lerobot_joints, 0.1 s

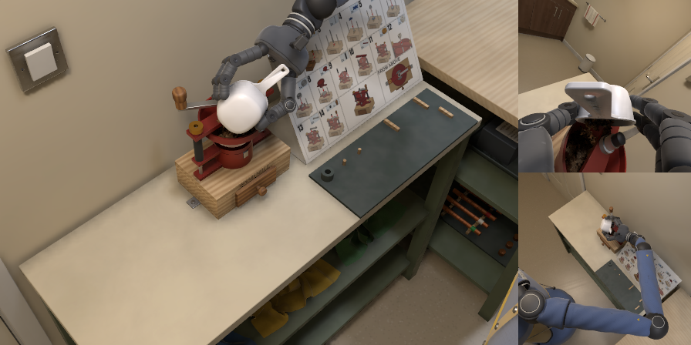R joints 82 66 -98 108 -22 37 113, 723 -176 257, 4 93 -37, 80 19 57, 73, tips 0 -45 177, 15 47 179, -15 52 178. Torso joints 710. Base. Camera 243 515 1095, 34 -53 -78, -84 -55 0
{"j1.pos": 82.3, "j2.pos": 65.6, "j3.pos": -98.0, "j4.pos": 108.3, "j5.pos": -21.8, "j6.pos": 37.3, "j7.pos": 113.1, "grip.pos": 48, "thumb_x.pos": 0.0, "thumb_y.pos": -45.4, "thumb_z.pos": 177.1, "index_x.pos": 15.2, "index_y.pos": 47.4, "index_z.pos": 178.5, "middle_x.pos": -15.2, "middle_y.pos": 52.0, "middle_z.pos": 178.4, "t1.pos": 710.5, "forward.pos": 0.0, "left.pos": 0.0, "turn_left.pos": 0.0}

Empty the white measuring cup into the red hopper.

{"j1.pos": 78.9, "j2.pos": 67.4, "j3.pos": -96.2, "j4.pos": 109.7, "j5.pos": -16.5, "j6.pos": 35.2, "j7.pos": 117.6, "grip.pos": 38, "thumb_x.pos": 0.0, "thumb_y.pos": -28.9, "thumb_z.pos": 174.3, "index_x.pos": 15.2, "index_y.pos": 38.0, "index_z.pos": 177.9, "middle_x.pos": -15.2, "middle_y.pos": 38.4, "middle_z.pos": 177.4, "t1.pos": 710.5, "forward.pos": 0.0, "left.pos": 0.0, "turn_left.pos": 0.0}
